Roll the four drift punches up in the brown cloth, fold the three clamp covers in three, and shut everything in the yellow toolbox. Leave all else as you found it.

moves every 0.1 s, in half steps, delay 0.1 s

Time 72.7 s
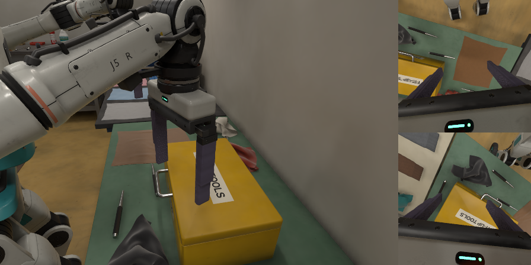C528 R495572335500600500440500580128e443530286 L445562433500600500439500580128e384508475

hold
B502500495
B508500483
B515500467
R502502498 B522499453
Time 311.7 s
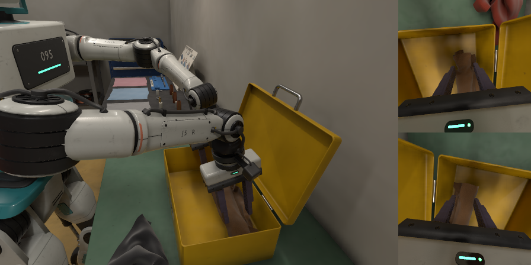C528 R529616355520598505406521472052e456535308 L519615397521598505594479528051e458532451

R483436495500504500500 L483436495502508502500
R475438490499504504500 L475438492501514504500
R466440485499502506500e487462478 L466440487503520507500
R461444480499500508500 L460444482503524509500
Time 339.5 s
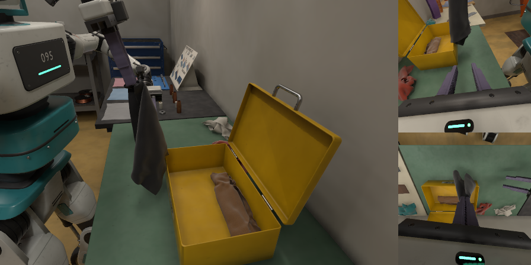C528 R461542385525597506492496600002e434482307 L455596441521550416403500476040e382535534

R499502504507534505500
R499502504507532505500e491488507
R499502504507532505500
R497500504507532505500
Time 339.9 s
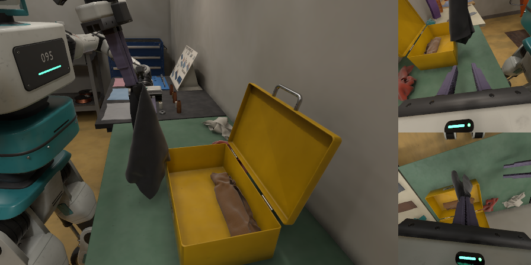C528 R461542386523597505519490598002e433480308 L455596441521550416403500476040e382535534

R499502504508534503500
R499502504508534503500
R497502504507532505500
R497502504507532505500
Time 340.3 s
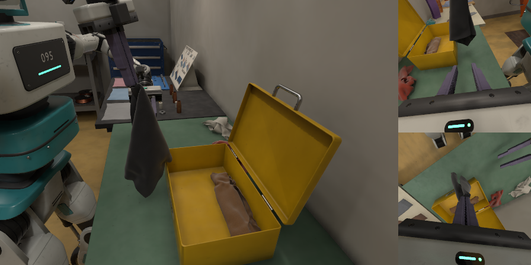C528 R461542387521598505543486589002e432479310 L455596441521550416403500476040e382535534

R499502504505534505500
R499502504505534505500
R499502504505534505500e493488509
R499502504505534505500
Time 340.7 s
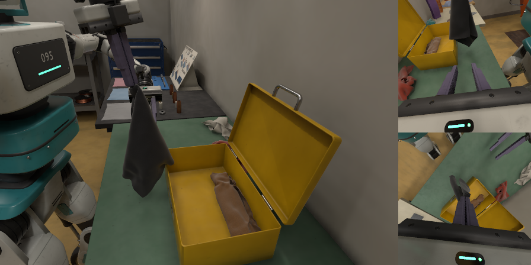C528 R461543388518598505566484574002e431477311 L455596441521550416403500476040e382535534

R499502504505532505500
R499502504506532503500
R499500504506534503500
R497500504503530505500
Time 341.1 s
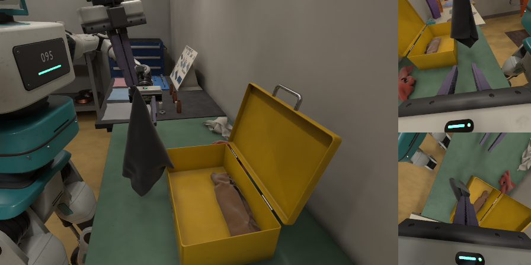C528 R461543389516599504583484554002e430475313 L455596441521550416403500476040e382535534

R500502502503526505500
R500502502504522503500
R500500502502518502500e491492507
R500500502502512502500
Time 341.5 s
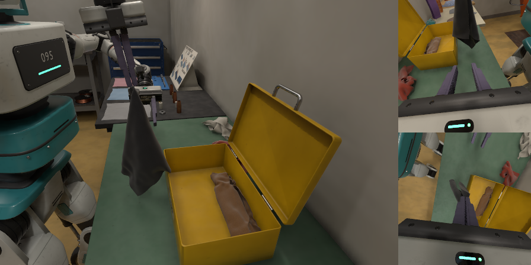C528 R460544389514599504592486536002e429474315 L455596441521550416403500476040e382535534

R500500502502510500500
hold
hold
hold
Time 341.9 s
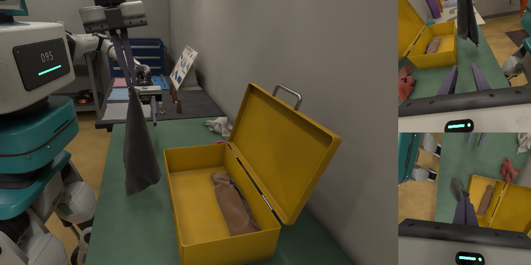C528 R460544389514599504594486531002e428473315 L455596441521550416403500476040e382535534

hold
hold
hold
hold
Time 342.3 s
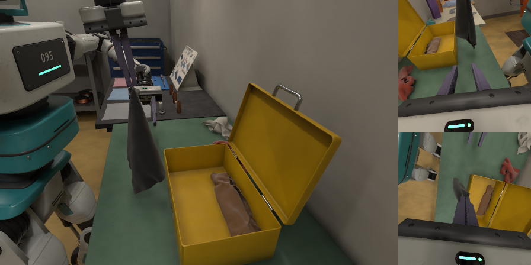C528 R460544389514599504594486531002e428473315 L455596441521550416403500476040e382535534

hold
hold
hold
hold
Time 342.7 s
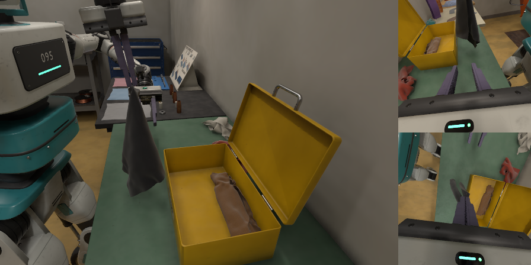C528 R460544389514599504594486531002e428473315 L455596441521550416403500476040e382535534

hold
hold
hold
hold
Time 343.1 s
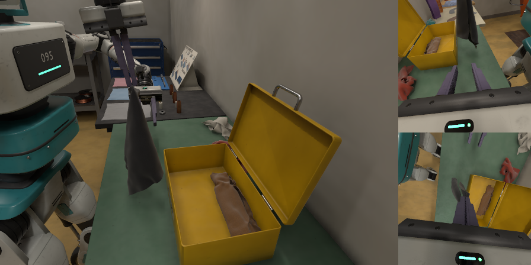C528 R460544389514599504594486531002e428473315 L455596441521550416403500476040e382535534

hold
hold
hold
hold
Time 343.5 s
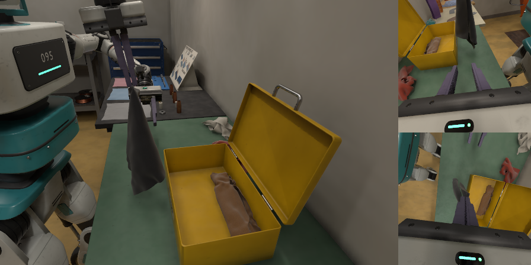C528 R460544389514599504594486531002e428473315 L455596441521550416403500476040e382535534

hold
hold
hold
hold
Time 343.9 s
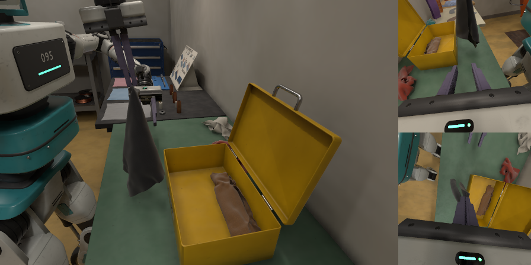C528 R460544389514599504594486531002e428473315 L455596441521550416403500476040e382535534

hold
hold
hold
hold
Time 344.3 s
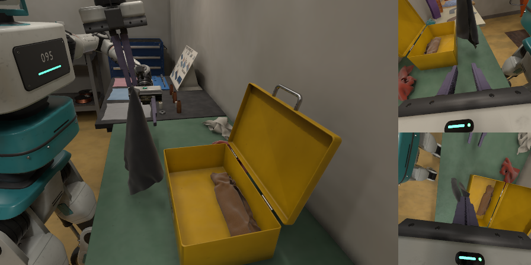C528 R460544389514599504594486531002e428473315 L455596441521550416403500476040e382535534

hold
hold
hold
hold
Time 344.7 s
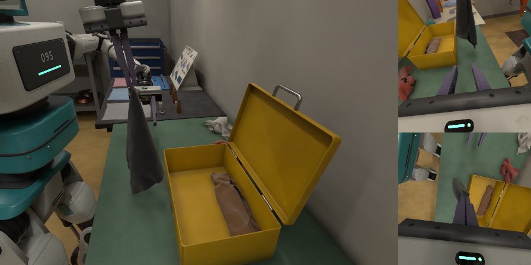C528 R460544389514599504594486531002e428473315 L455596441521550416403500476040e382535534

hold
hold
hold
hold
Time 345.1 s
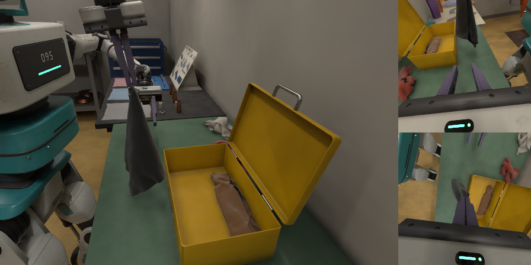C528 R460544389514599504594486531002e428473315 L455596441521550416403500476040e382535534

hold
hold
hold
hold
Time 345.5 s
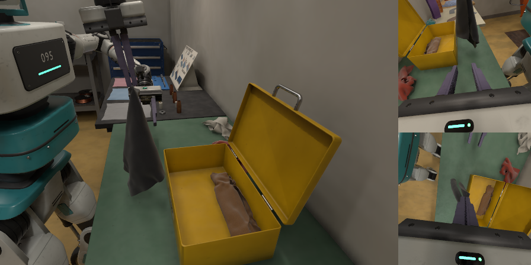C528 R460544389514599504594486531002e428473315 L455596441521550416403500476040e382535534

hold
hold
hold
hold
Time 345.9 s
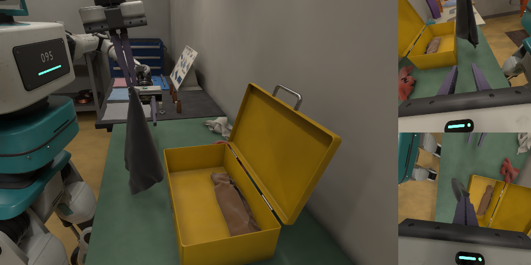C528 R460544389514599504594486531002e428473315 L455596441521550416403500476040e382535534

hold
hold
hold
hold
hold
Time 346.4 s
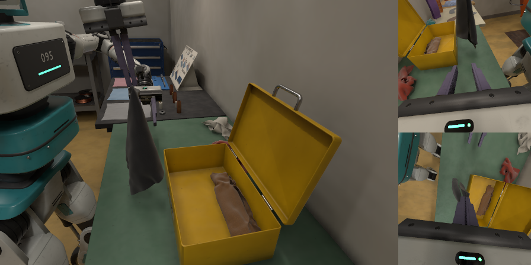C528 R460544389514599504594486531002e428473315 L455596441521550416403500476040e382535534

hold
hold
hold
hold
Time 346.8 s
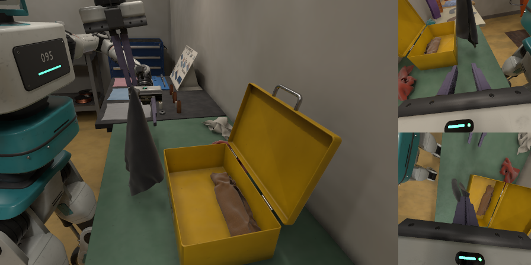C528 R460544389514599504594486531002e428473315 L455596441521550416403500476040e382535534

hold
hold
hold
hold
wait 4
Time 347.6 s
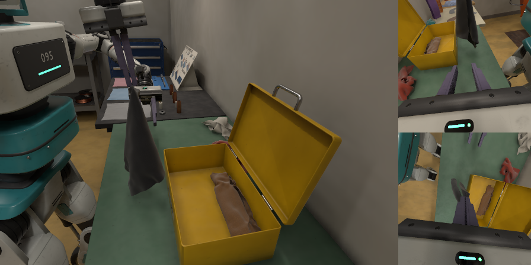C528 R460544389514599504594486531002e428473315 L455596441521550416403500476040e382535534

hold
hold
hold
Le500498500
